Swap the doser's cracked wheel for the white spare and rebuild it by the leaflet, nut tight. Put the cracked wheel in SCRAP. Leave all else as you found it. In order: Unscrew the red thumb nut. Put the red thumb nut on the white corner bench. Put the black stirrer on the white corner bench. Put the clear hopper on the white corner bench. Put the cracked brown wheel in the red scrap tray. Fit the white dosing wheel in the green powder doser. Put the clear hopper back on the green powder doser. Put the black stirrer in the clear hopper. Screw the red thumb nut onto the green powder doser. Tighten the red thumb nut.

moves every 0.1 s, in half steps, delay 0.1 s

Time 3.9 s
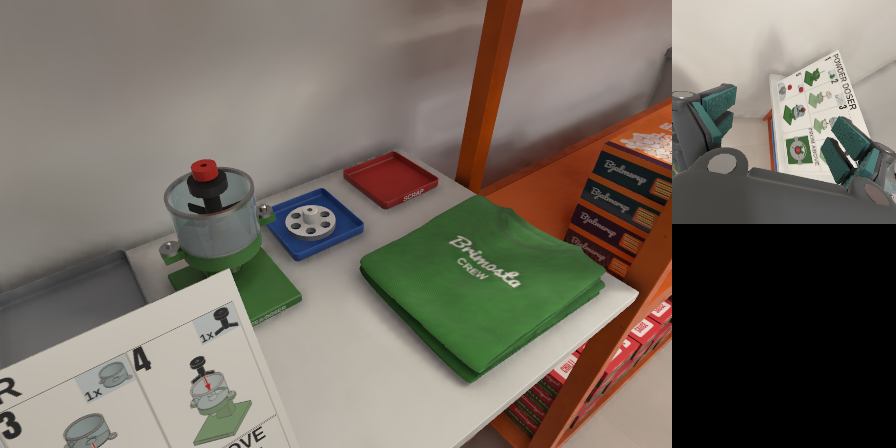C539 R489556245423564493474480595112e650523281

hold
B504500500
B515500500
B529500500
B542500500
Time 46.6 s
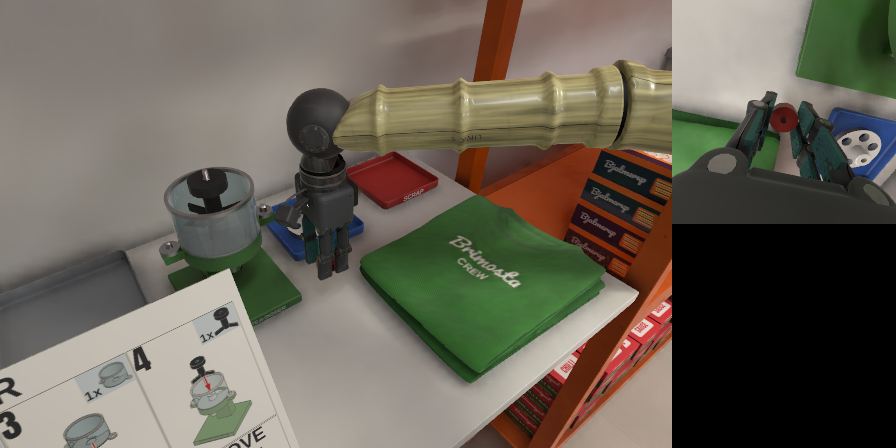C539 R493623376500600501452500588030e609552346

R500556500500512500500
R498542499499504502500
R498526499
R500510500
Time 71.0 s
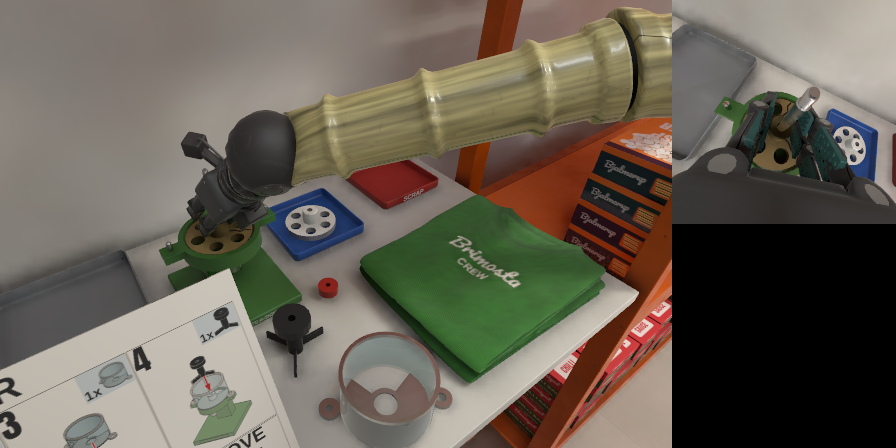C539 R451600378450571550571500571029e596530333

R498472499
R498448499
R498428499
R499416497
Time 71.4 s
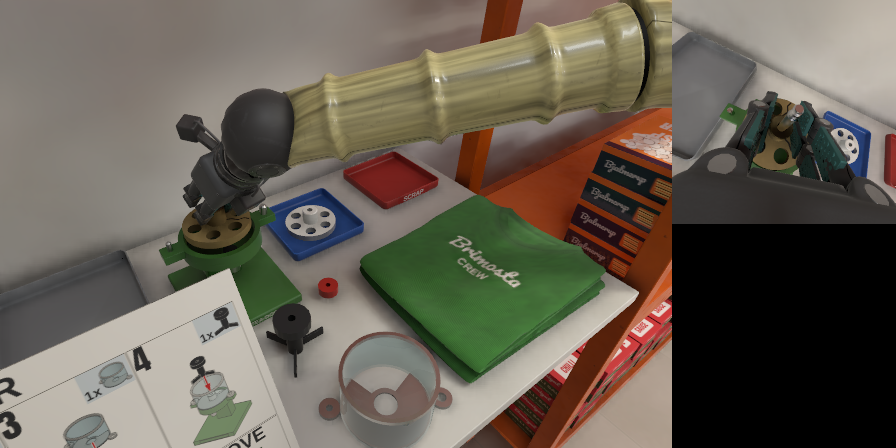C539 R451590378450571550571500571029e597528331

R499410497
R499408497
R498412499
R498432499
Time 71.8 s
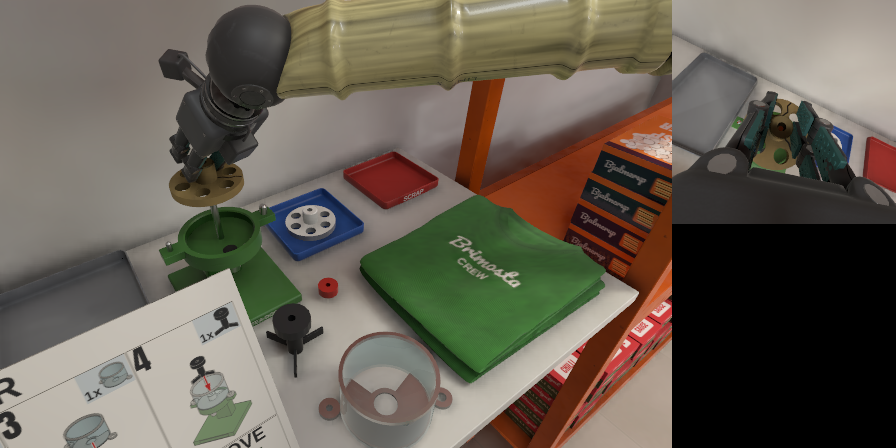C539 R451573378450571550570500571029e598525328

R500456500
R500480500
hold
hold
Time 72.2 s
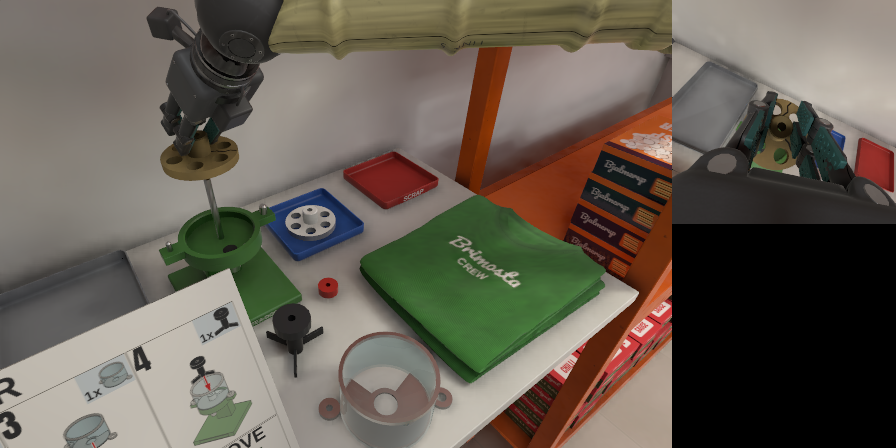C539 R451565378450571550571500571029e598523326

hold
R505488503500502500500
R512480511500506500500
R528486531500512500500
R546500553500518500500
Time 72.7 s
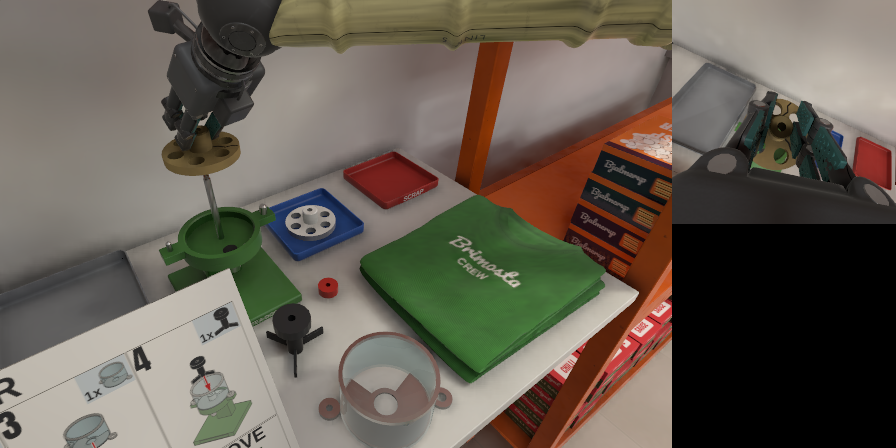C539 R453563380452571551573500569029e600522326

R559518566500520500500
R567532572500518500500
R566542571500518500500
R565546572500518500500
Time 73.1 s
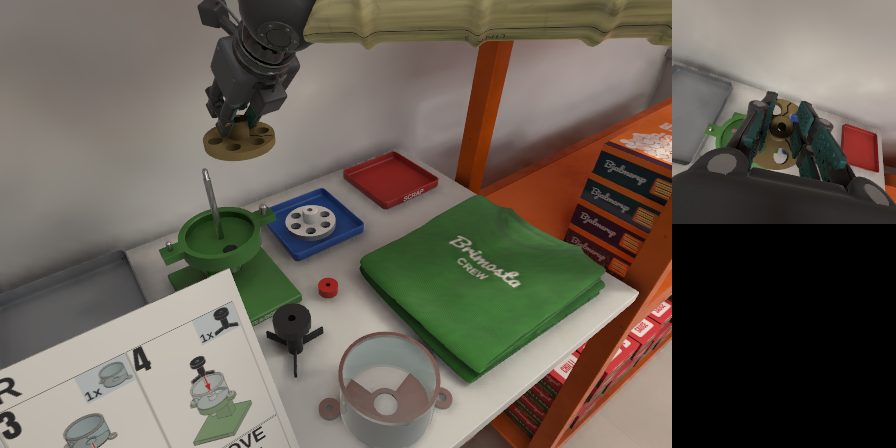C539 R464566392458571557580500559029e605523327

R563548571500518500500
R562548569501516498500
R564552570501516498500
R562552569500516500500
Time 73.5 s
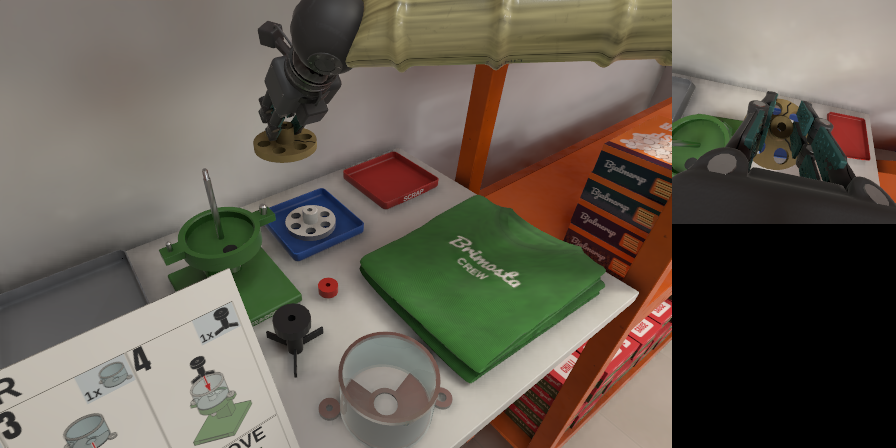C539 R478577408466571561587500549029e611527330

R561552567500516500500
R562552566500516500500
R562554566502516501500
R562554566502516501500
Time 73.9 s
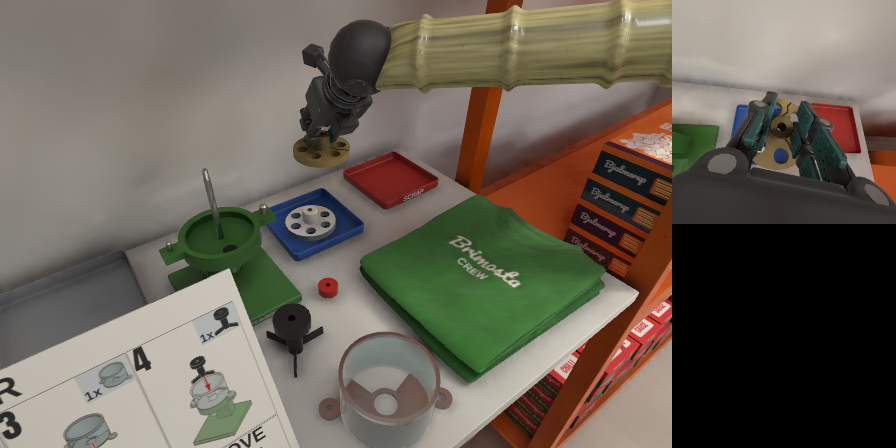C539 R494590425474571565593500537029e616534334

R561556567501516498500
R559556566501514498500
R559556566500514500500
R562554566500514500500
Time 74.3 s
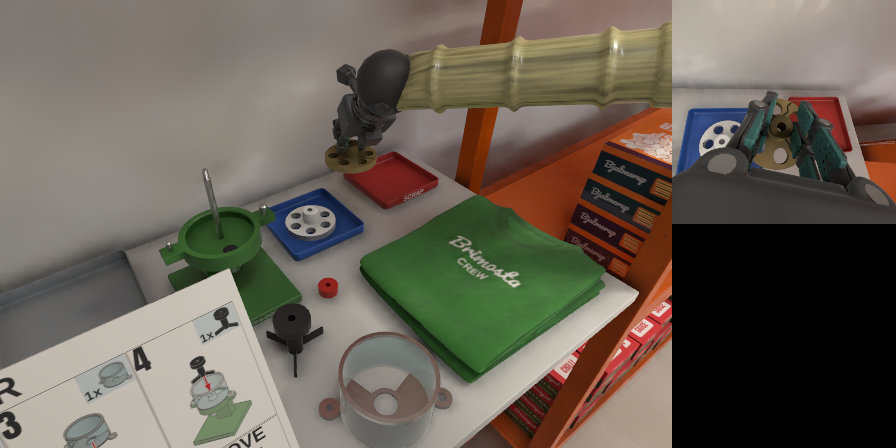C539 R507603440482571568597500526029e619540338

R562556566500516500500
R559556564500516500500
R557556562501514498500
R551554556503512499500
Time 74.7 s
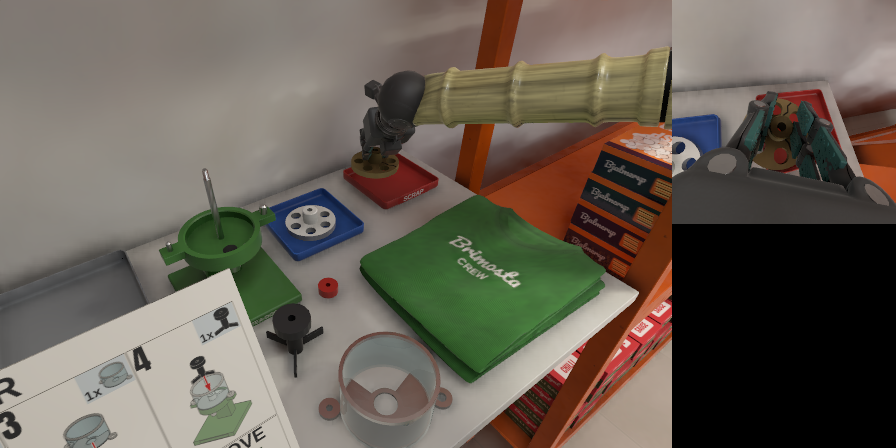C539 R519614453488571569599500516029e620546342

R534554535502508501500
R516550516
R503536502
R498522499
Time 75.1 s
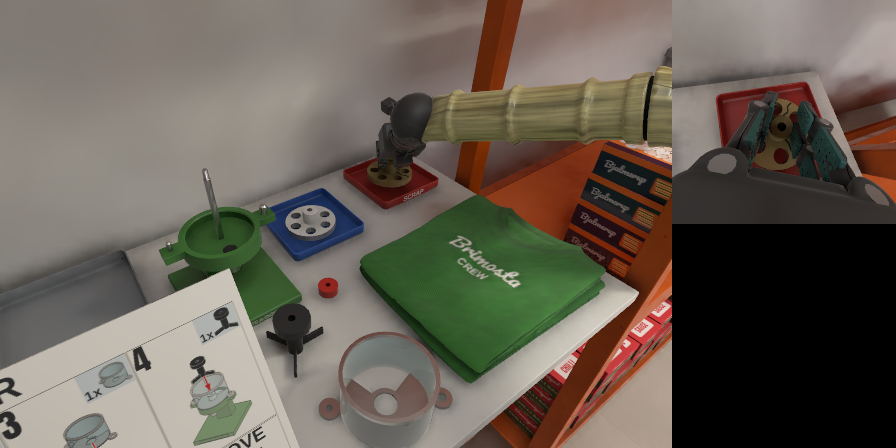C539 R527627461493571570599500510029e619553345

hold
hold
hold
hold
hold
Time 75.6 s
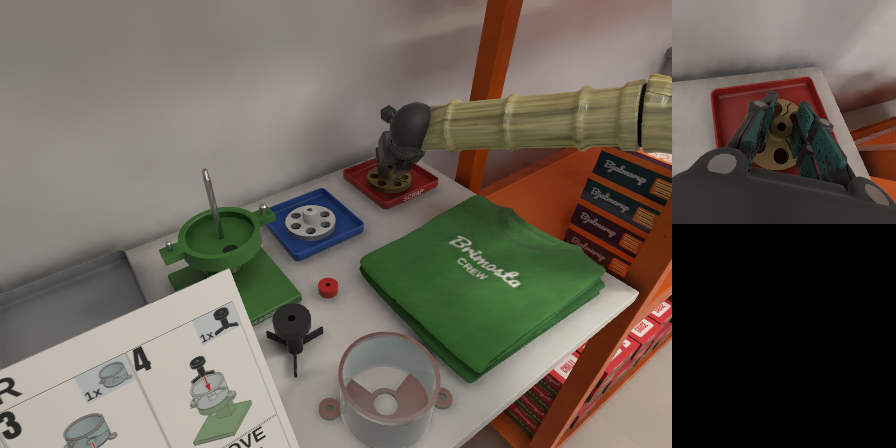C539 R527629461492571570599500510029e619553346

hold
R498498499
hold
hold
R498498499500500500521
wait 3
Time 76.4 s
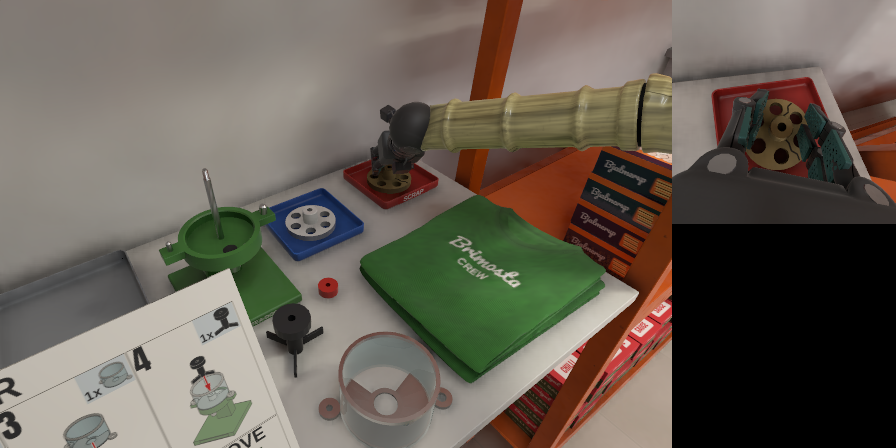C539 R527629461492571570599500510050e619553346

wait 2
R500488493
R501476484
R499460473
R493454464500498500500
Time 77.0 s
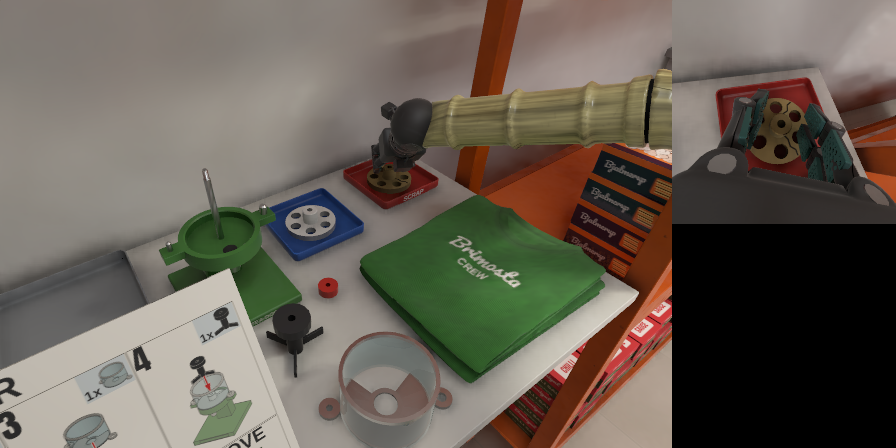C539 R527624458492571570599500510050e621551344

R472466452500492500500
R451482443500484500500
R434492436501480498500
R427494429501478498500
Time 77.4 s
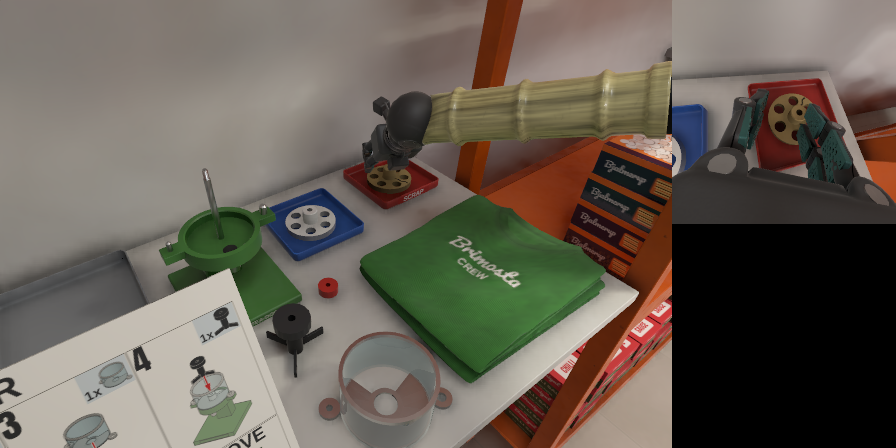C539 R517619447485570570598500520050e622546341

R422494426500476500500
R424492427502476501500
R425494428502476501500
R427494426499476502500
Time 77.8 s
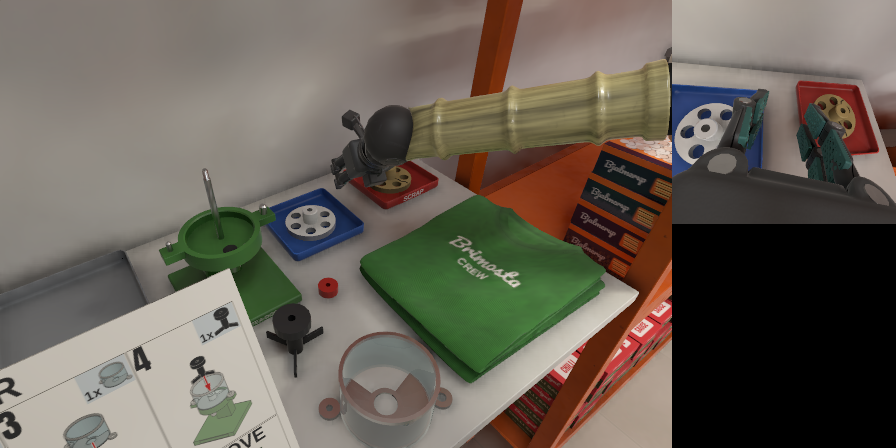C539 R503618433475569568594500535050e620543340

R430494431500476500500
R438496439500480500500
R455498455500486500500
R472498474499490502500
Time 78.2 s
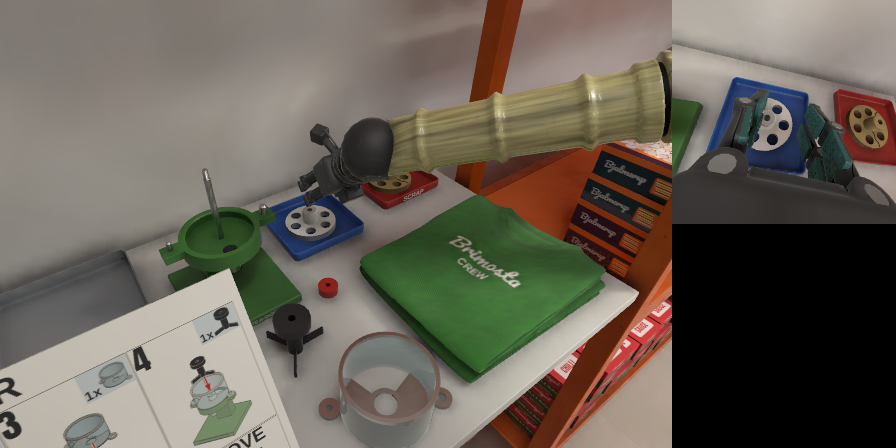C539 R488617418464569563587499550050e616541339

R486498488
hold
hold
hold
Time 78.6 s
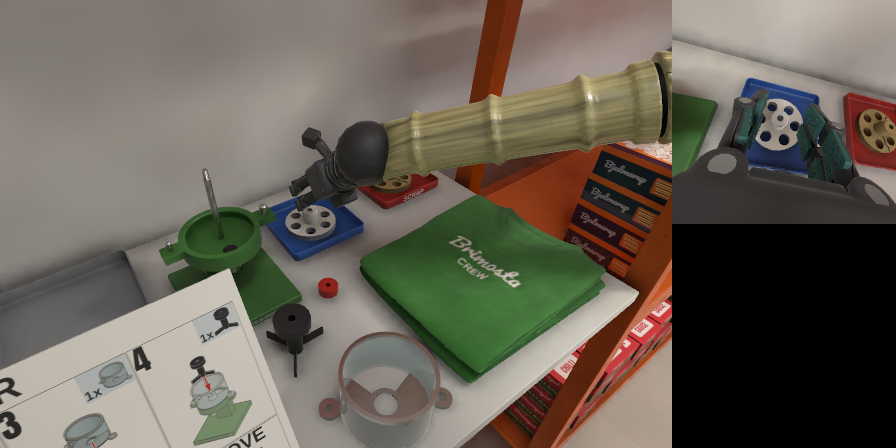C539 R486617416462569561585500552050e615541339

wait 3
R497510505
R492526512
R488544521
R486550524
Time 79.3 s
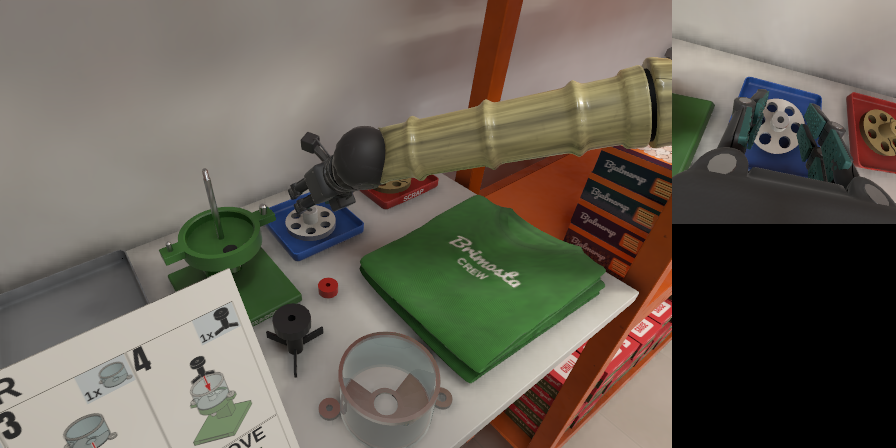C539 R485622419462569561585500552050e613544341

R487542520
R491526513
R497512505502500501503
R500502500503500499503
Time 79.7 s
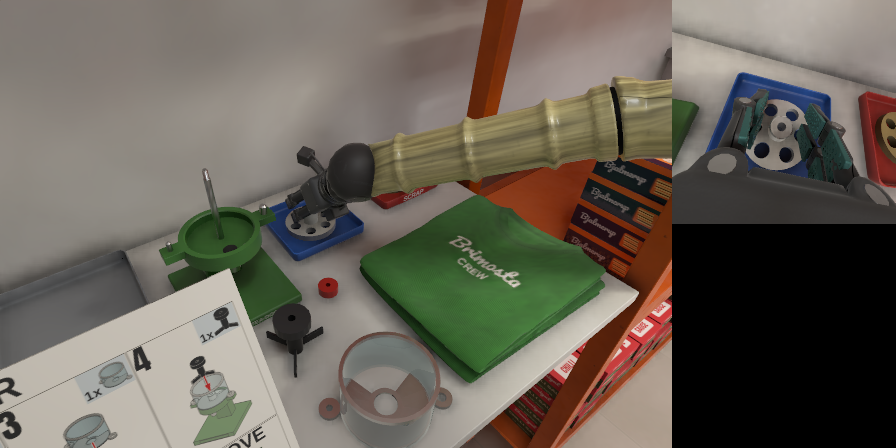C539 R483629422462569561585500552050e610547344

hold
R498498499500500500465
hold
hold
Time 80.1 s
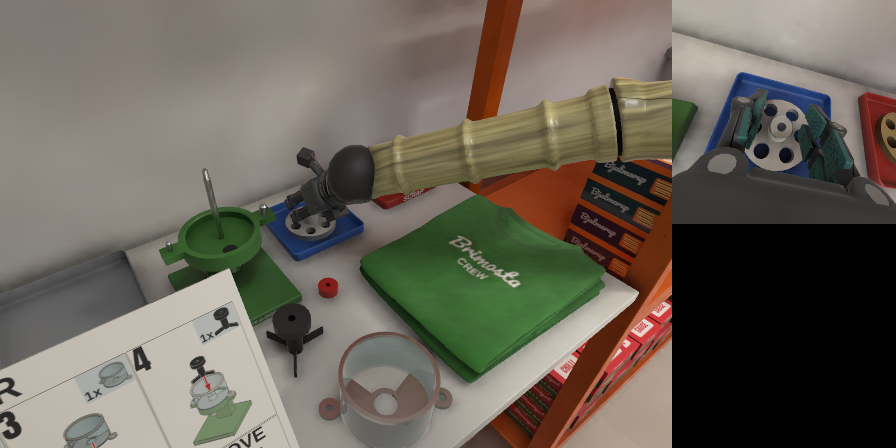C539 R483629422462569562585500552047e609547344

hold
hold
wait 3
R500486500
R500466500
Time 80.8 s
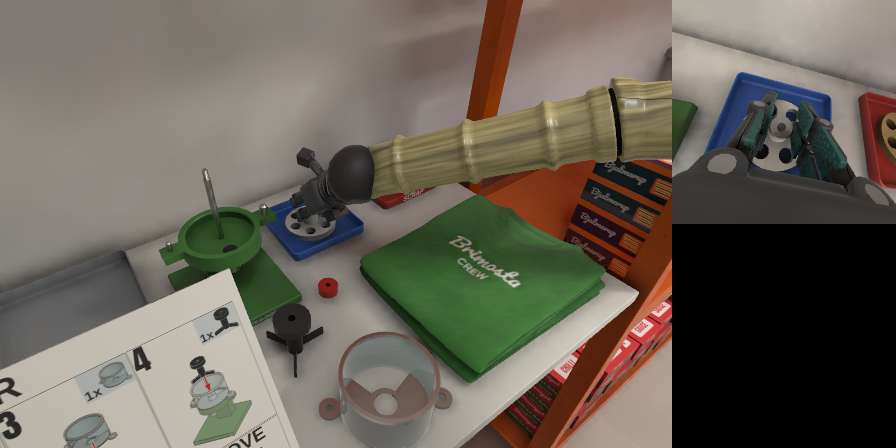C539 R483629422462569562585500552029e610547343

R499436497500498500500
R499412494500496500500
R502396487500494500500
R506392477498492499500
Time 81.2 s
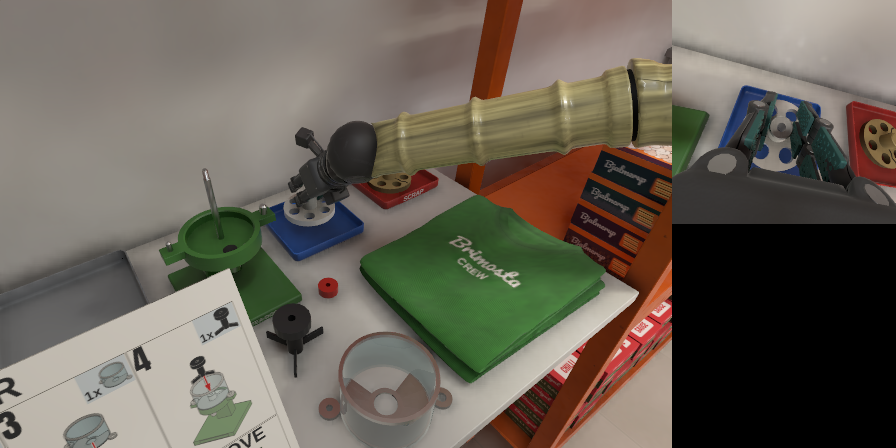C539 R483614421461569561584500554029e613541339

R511396459500492500500
R513408441500492500500
R516424422500492500500
R515436409500490500500
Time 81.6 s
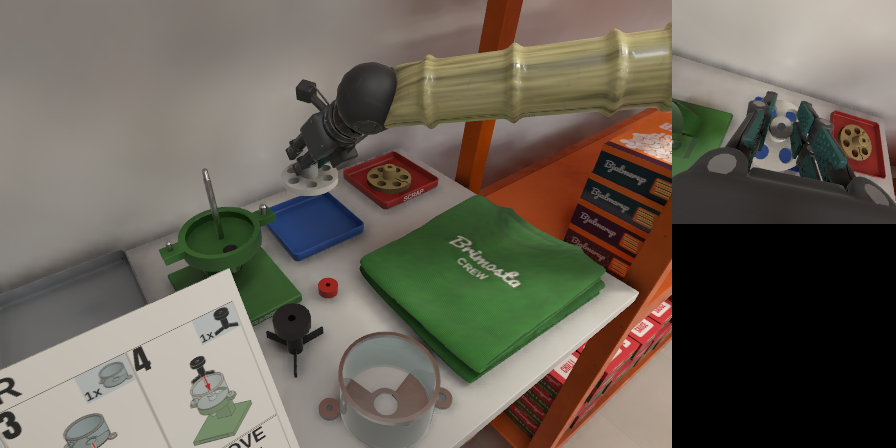C539 R485593411457569559581500559029e622533333

R504446404500490500500
R490448404498492499500
R472448406498492499500
R458448409498492499500
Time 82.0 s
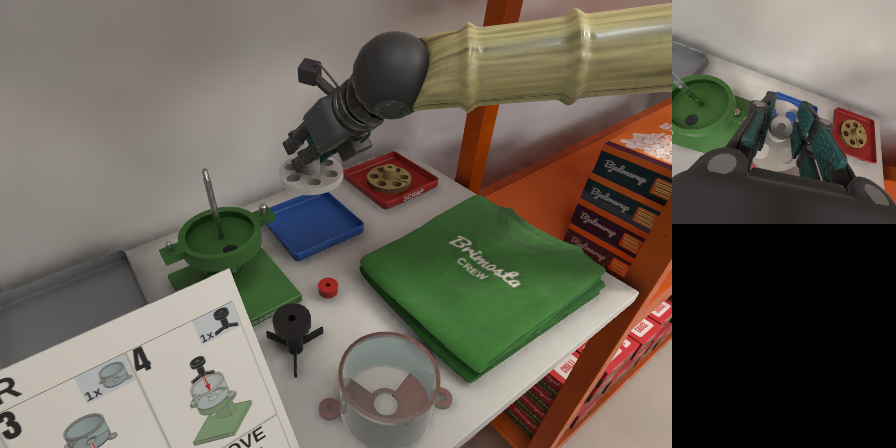C539 R485581391454569556577500564029e627526325

R447450414498492499500
R441450419500492500500
R438452424500492500500
R441458434500492500500
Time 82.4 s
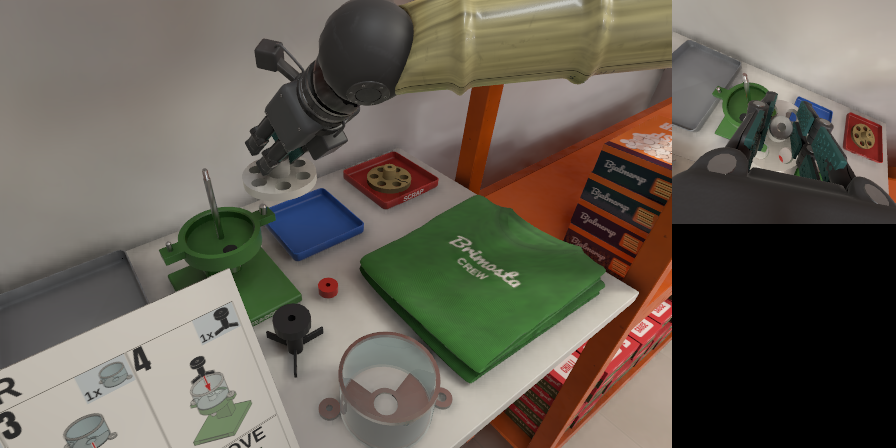C539 R474570373451569553573500568029e619518320

R455470455500494500500
R472482474
R487490487
R496496495
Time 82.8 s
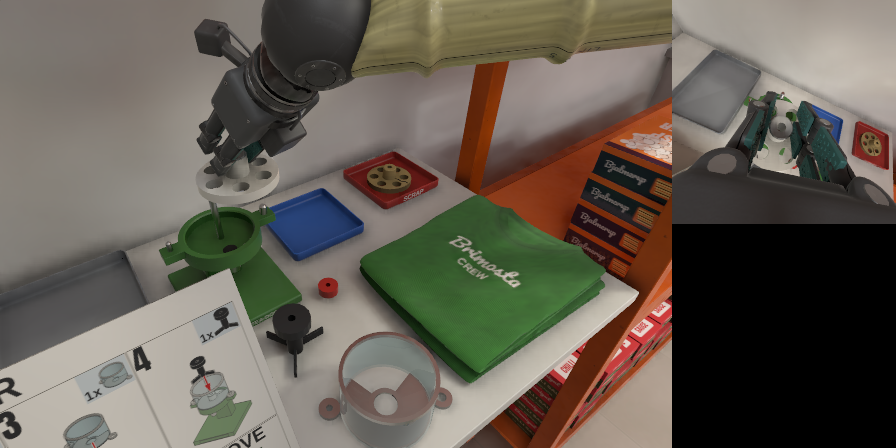C539 R466564364449569551571500571029e614515318

hold
hold
hold
hold
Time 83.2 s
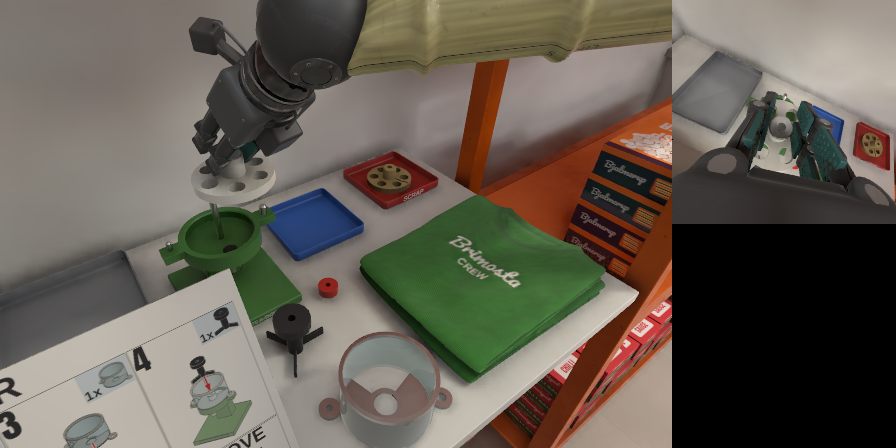C539 R465564364449569551571500571029e614515318

hold
R489500509
R477500523
R459500540
R448498552
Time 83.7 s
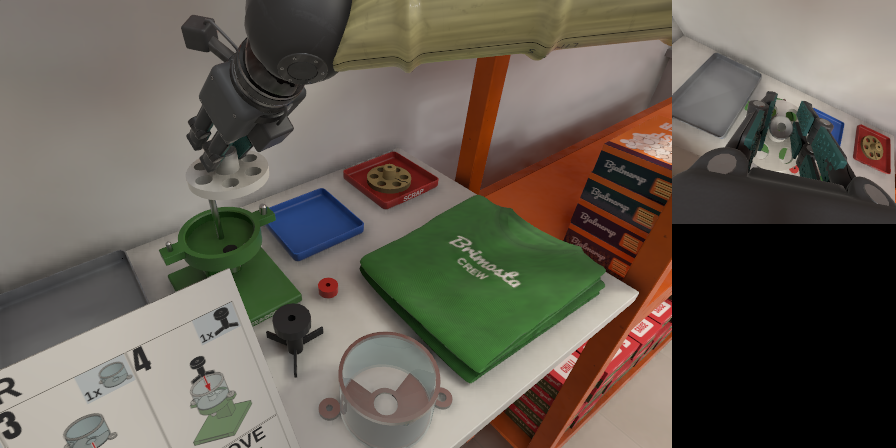C539 R461564369449570551571500571029e609517320

R445502552
R454506544
R473514525
R492520509
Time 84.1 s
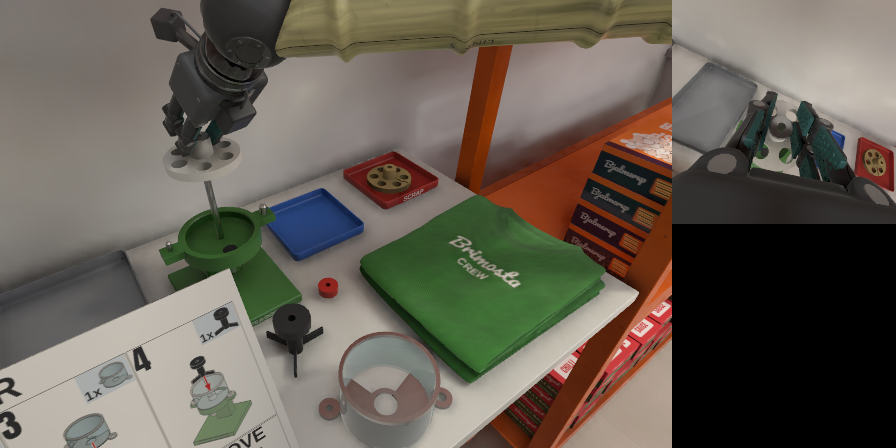C539 R451565378449570551571500571029e600520324

R500522500
R501522498
R501530498
R500542500
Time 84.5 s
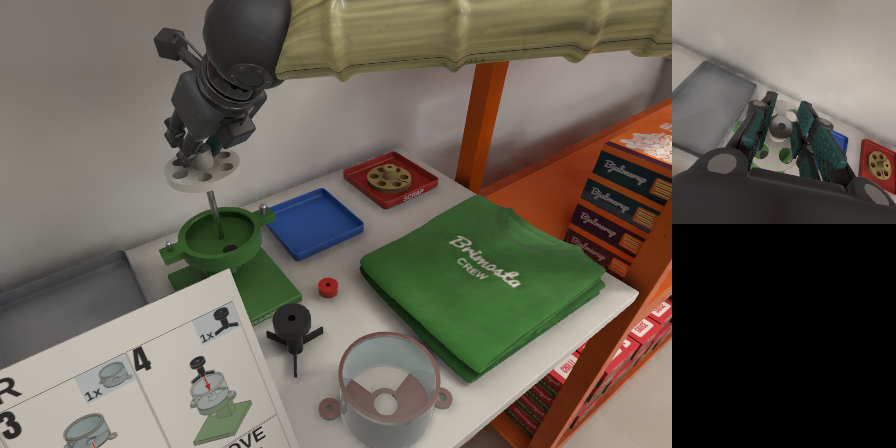C539 R451572378449569551571500571029e599521325

R500558500
R498572499
R498582499
R498582499
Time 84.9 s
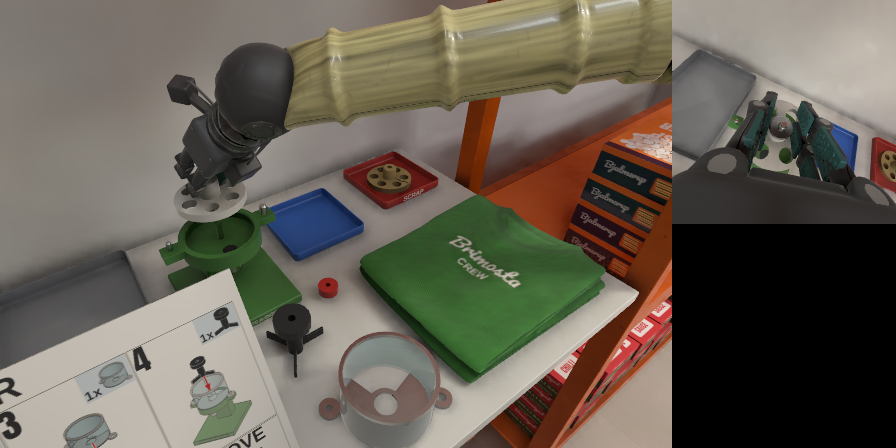C539 R451587378449569551571500571029e597524328

R498566499
R498548499
R498534499
R498524499
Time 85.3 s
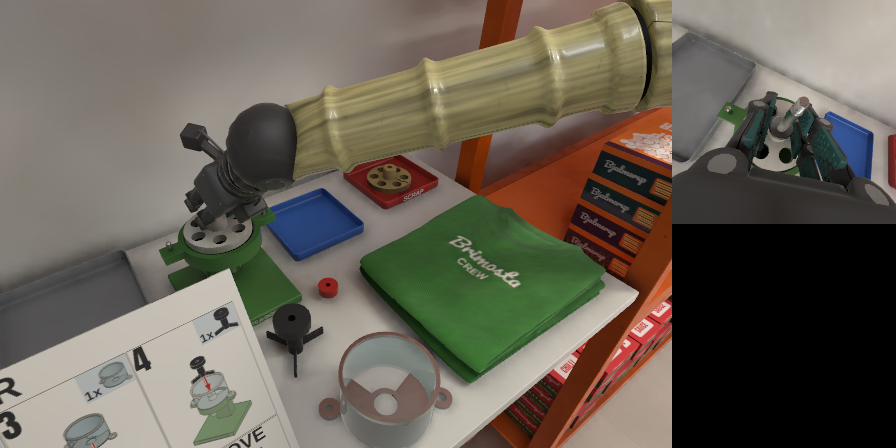C539 R451598378449569551571500571029e596526330

R498512499
hold
hold
R498502499500500500521
hold
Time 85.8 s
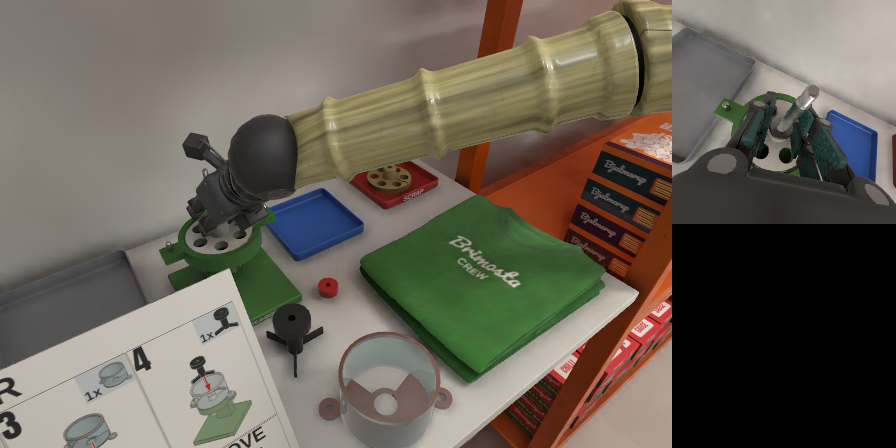C539 R451600378449569551571500571030e595527330

hold
hold
hold
hold
R506488494
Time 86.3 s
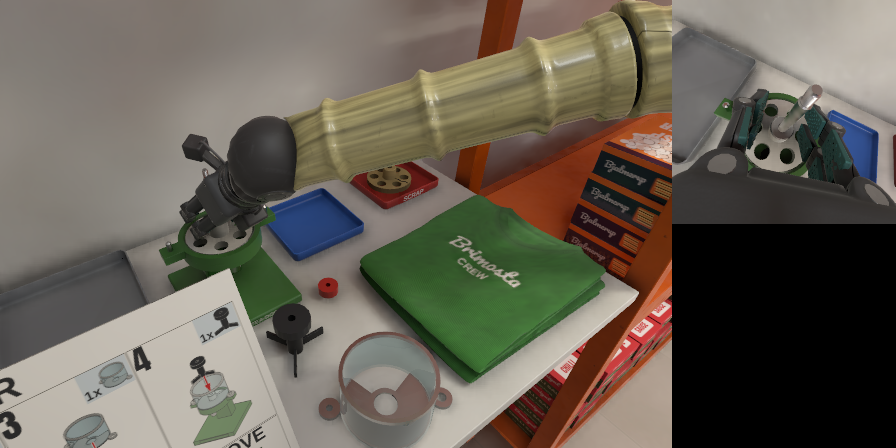C539 R451600378449569551571500571051e595527330

R512474489
R523458477
R535454466500502500497
R552468451498508499500
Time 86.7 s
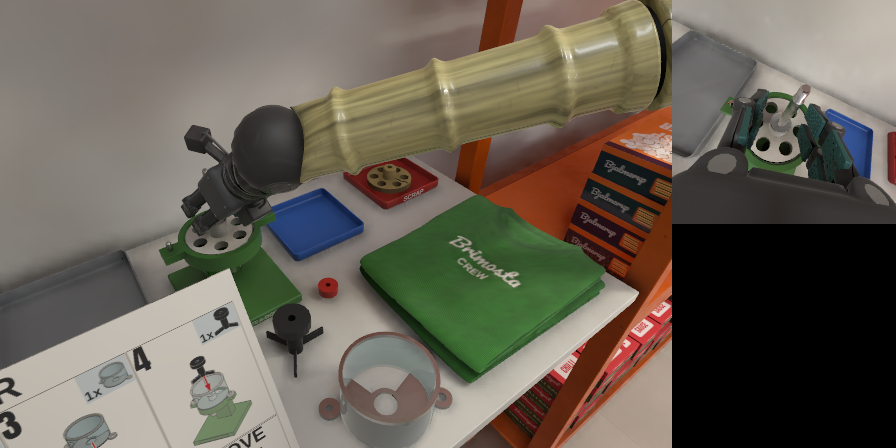C539 R455594375449569551571500571051e601523327

R567486439498514499500
R574496429498516499500e553466464
R577502424498518499500e552468463
R576506419498518499500
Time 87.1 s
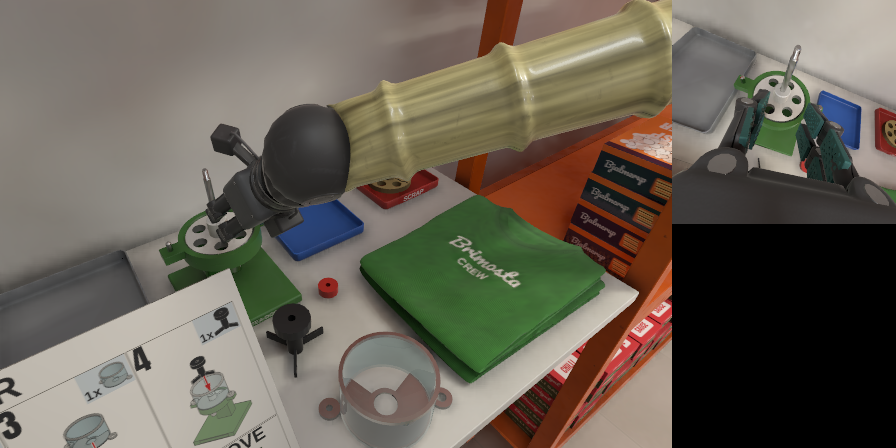C539 R470590361454569556577501563048e613516319

R573510417499518497496
R570516414498520496500
R565522414497520498500
R560526410498520499500
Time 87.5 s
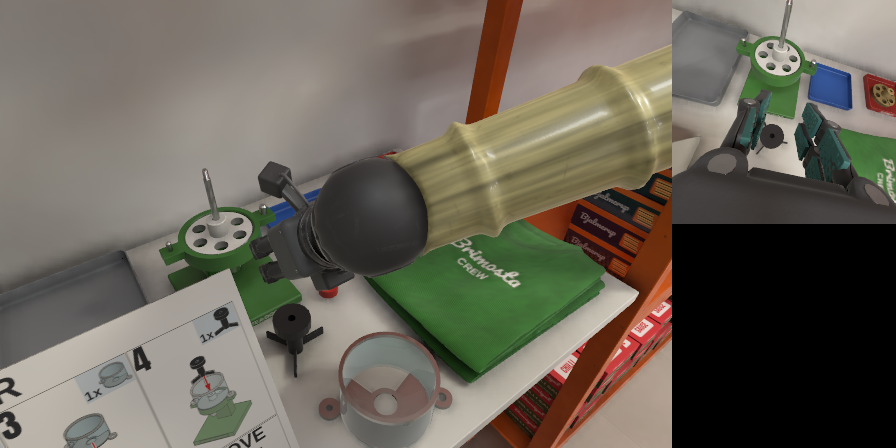C539 R484592345461570560584500553044e619510312

R556530410499520497497
R548532411498520496500
R539532420497518498500e481476468
R529526442498514499500e485496497
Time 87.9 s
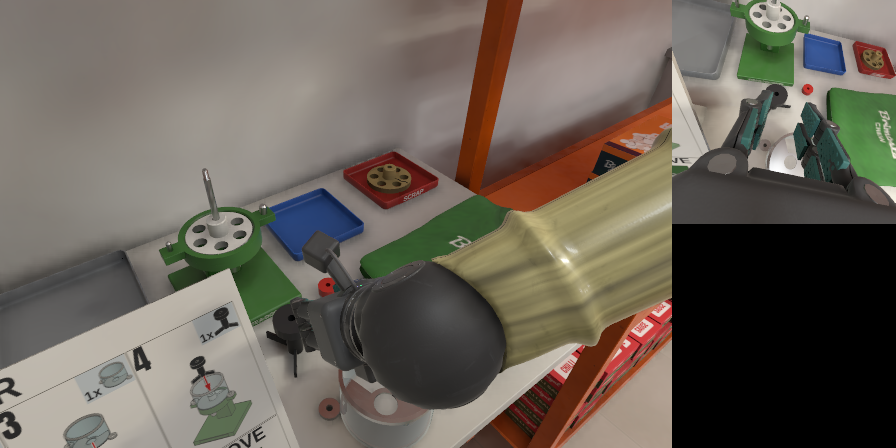C539 R497599324472570565592500539041e619502301

R519518465498508499500e492514523
R508512484497504498500e496514524
Re495508511
hold
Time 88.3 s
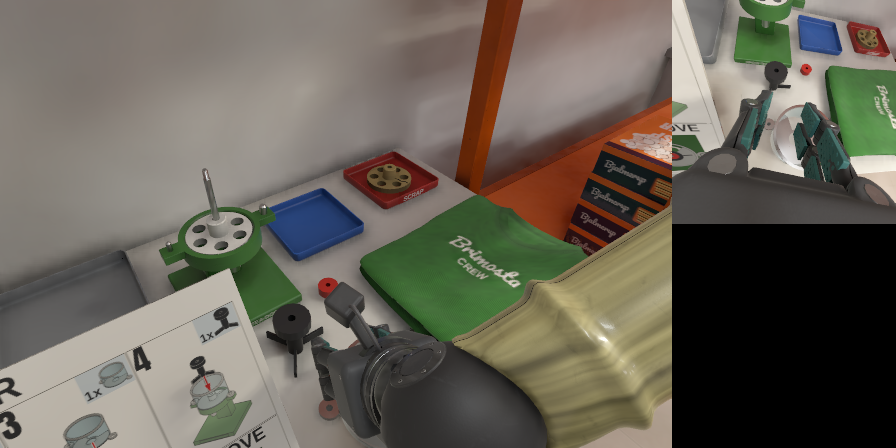C539 R501602317475571566594500534041e618504304

hold
hold
hold
hold
R498510503
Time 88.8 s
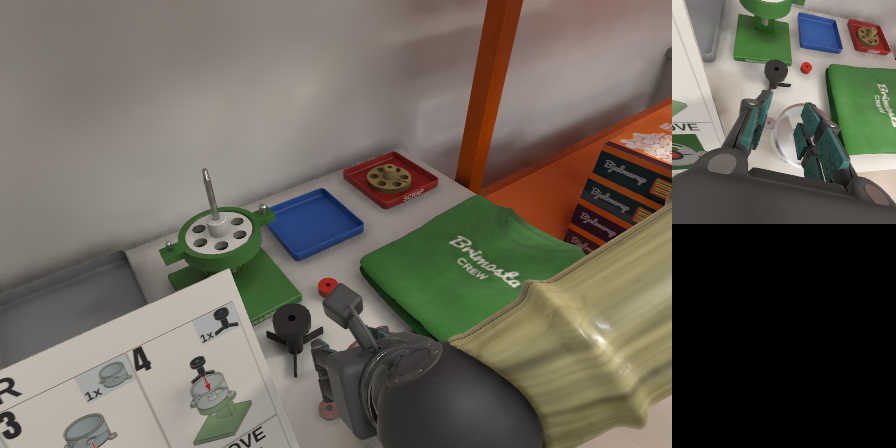C539 R500602317476571566594500534041e618504304

R497524505
R495544511
R493556514
R493554514
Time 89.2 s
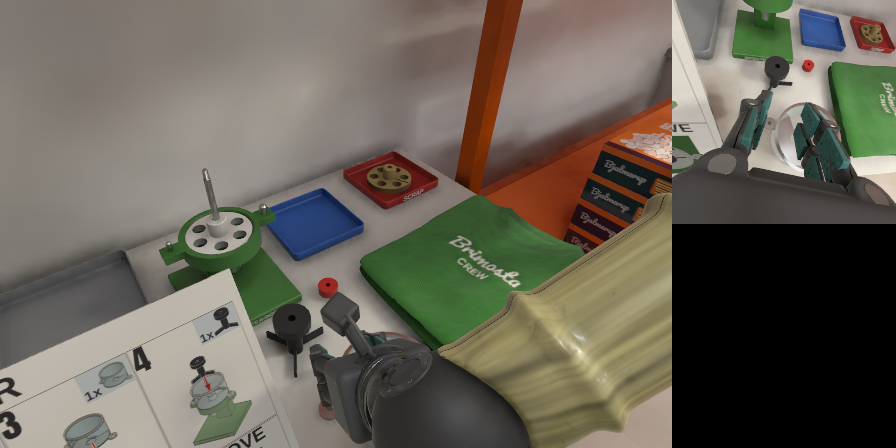C539 R500609319476571566594500534041e613506308

R495544511
R498532506
R499522504
R498512503
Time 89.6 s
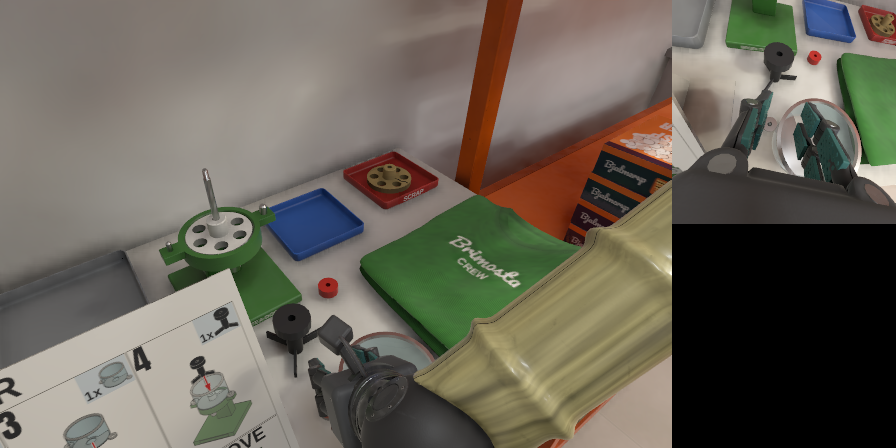C539 R499618321476571566594500534041e608509312

hold
hold
R501498498500500500460
hold
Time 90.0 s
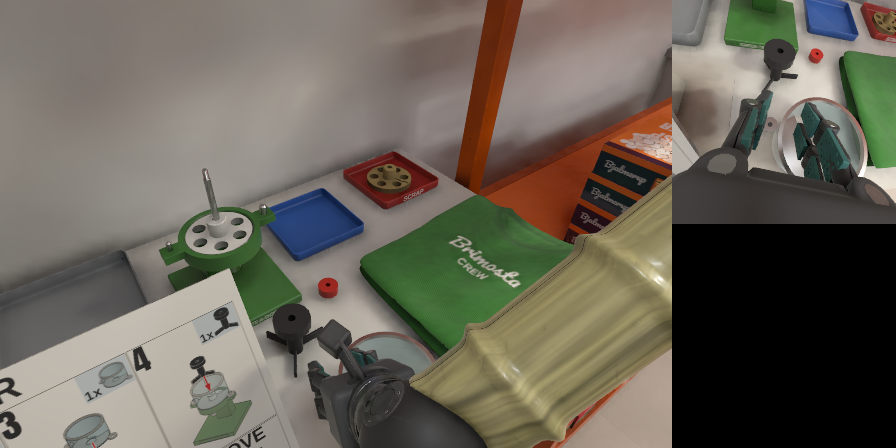C539 R499619322476571566594500534041e607509312

R500500500
hold
hold
hold
hold
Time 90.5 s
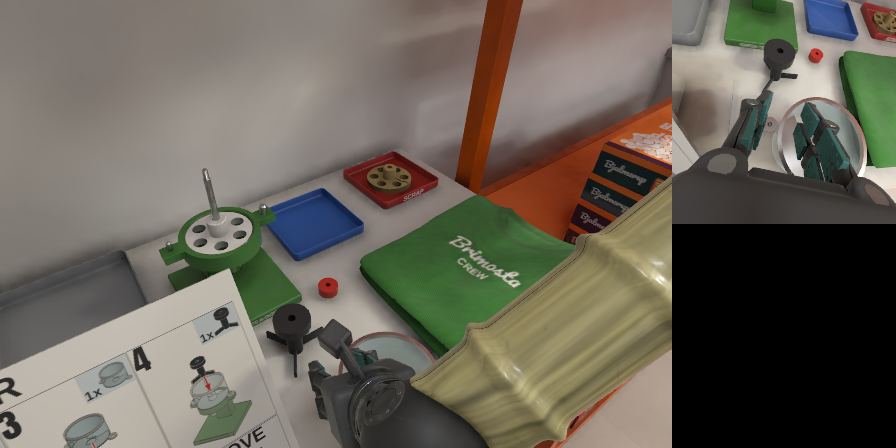C539 R499619322476571566594500534034e608509312

hold
hold
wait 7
R500488500
R499474502
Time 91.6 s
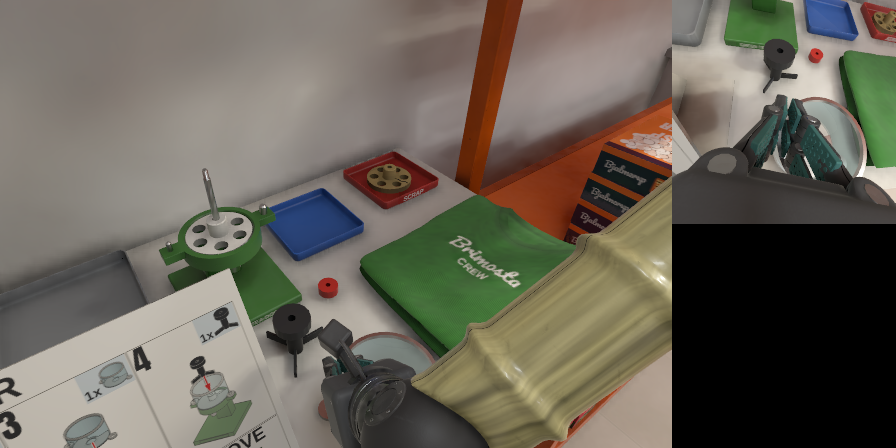C539 R499619322476571566594501534006e608509312

R491450506501496498500
R482428512501492498500
R468416522501486498500
R455416530501482498500
